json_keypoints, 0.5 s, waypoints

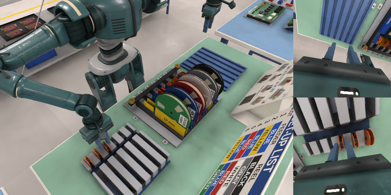R 362 -382 43, 21 0 -98, -1 -100 0, 24. L 321 363 218, 1 1 -100, 11 -99 -1, 40. Base. Camera 734 -545 757, -44 48 -76, 73 68 1
{"right": {"points": [336.3, -381.8, 160.4, 361.8, -360.5, 43.0, 361.5, -404.2, 43.2]}, "left": {"points": [320.0, 361.9, 338.3, 324.2, 333.6, 218.0, 317.9, 393.1, 218.7]}, "base": [0.0, 0.0, 0.000]}

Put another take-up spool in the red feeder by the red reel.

{"right": {"points": [336.3, -381.8, 160.4, 361.7, -372.3, 43.1, 361.5, -392.3, 43.2]}, "left": {"points": [319.6, 362.3, 338.5, 323.9, 333.8, 218.3, 317.5, 393.4, 218.9]}}
